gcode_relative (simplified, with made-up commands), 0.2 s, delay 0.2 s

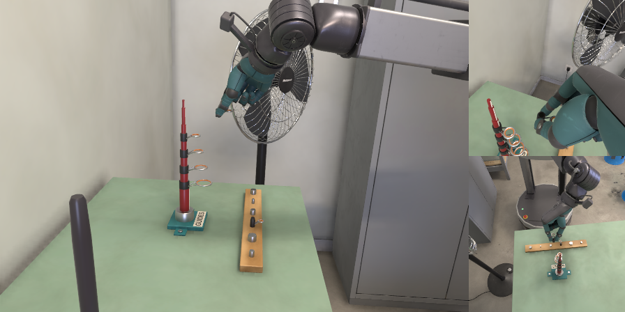R 775 196 246, 49 10 -87, 21 -98 0, 0, tips 16 40 122, 16 61 122, 7 32 70, -8 29 64, -17 31 57. Camera 561 912 404, 24 -92 -32, -96 -26 3

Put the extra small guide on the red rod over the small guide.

G91 G1 X15.0 Y5.8 Z9.9
